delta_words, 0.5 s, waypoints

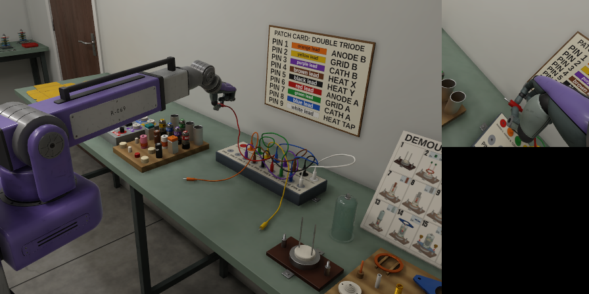R 6 496 1369, 9 97 23, 52 -24 82, 0, tips 18 37 104, 19 58 104, 7 33 70, -8 29 64, -17 31 57. Base. Camera 708, 0 43 90, 100 -1 0

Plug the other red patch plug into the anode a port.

R right 30 down 5 away 20 tipnear 6 ccw 8 tipright 32t501505497i501495496m500500500r500500499l502500501
